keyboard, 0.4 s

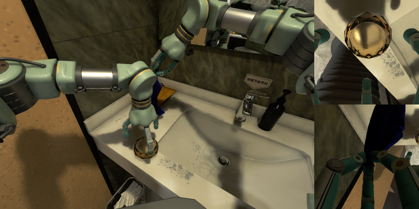R -3 214 525, -55 81 19, -4 20 -98, 4, tips 0 -7 148, 10 7 148, -8 9 148. L -48 406 349, 0 100 -1, 63 1 78, 120, tips 0 68 147, 59 -34 147, -59 -34 146. Base. Head -10 36. Camera 504, 0 59 81, 100 0 0

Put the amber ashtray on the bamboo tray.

R> z8 L> x1
